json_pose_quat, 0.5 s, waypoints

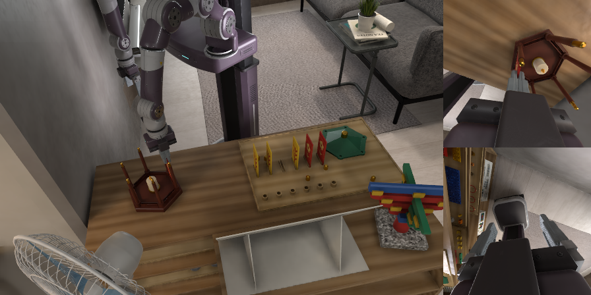R 329 -117 170, 0 -1 -100, 0 -100 1, 94. L 457 330 147, 0 0 -100, 97 -24 0, 3. Base. Camera 769 1152 996, -40 -60 -70, -77 63 -10
{"right": {"position": [0.329, -0.117, 0.170], "rotation": [0.003, 1.000, 0.000, 0.001], "gripper": 0.094}, "left": {"position": [0.457, 0.330, 0.147], "rotation": [0.000, -0.787, -0.617, 0.000], "gripper": 0.003}, "base": [0.000, 0.000, 0.000]}

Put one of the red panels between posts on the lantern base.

{"right": {"rotation": [0.003, 1.000, 0.000, 0.000]}, "left": {"position": [0.457, 0.330, 0.139], "rotation": [0.001, -0.787, -0.617, 0.000], "gripper": 0.000}}
